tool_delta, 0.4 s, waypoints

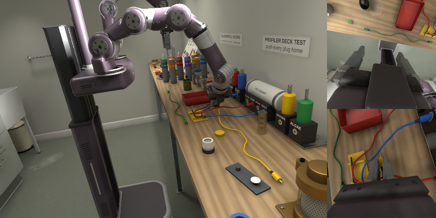R 204 388 980, -4 80 60, 100 1 5, 14. L 4 124 1315, 0 100 0, 13 0 -99, 94. Base. Camera 1293, -5 36 93, 99 13 0

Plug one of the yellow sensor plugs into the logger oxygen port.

R516531503469500541486 L500500500500500500500
